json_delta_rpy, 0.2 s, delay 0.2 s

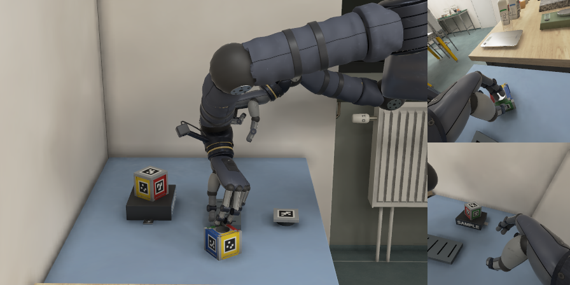R 514 -33 151, 7 49 -87, 95 24 21, 63, tips 15 8 124, 23 86 125, 6 86 125, -10 40 66, -21 39 60. L 428 299 72, 15 31 -94, 87 -49 -3, 14, tips 15 -32 124, 24 -62 126, 6 -61 125, -10 -40 66, -21 -39 60. Camera -88 1504 718, 37 -86 -34, -92 -39 -1

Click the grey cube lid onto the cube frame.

{"left": {"position": {"x": -7.2, "y": -11.4, "z": 21.4}, "rotation": {"roll": -1.2, "pitch": 0.4, "yaw": 2.9}, "grip": 0.57, "thumb": {"thumb_x": -0.1, "thumb_y": 17.0, "thumb_z": 0.0}, "index": {"index_x": 0.0, "index_y": -16.0, "index_z": 1.0}, "middle": {"middle_x": 0.0, "middle_y": -14.6, "middle_z": 0.5}}}
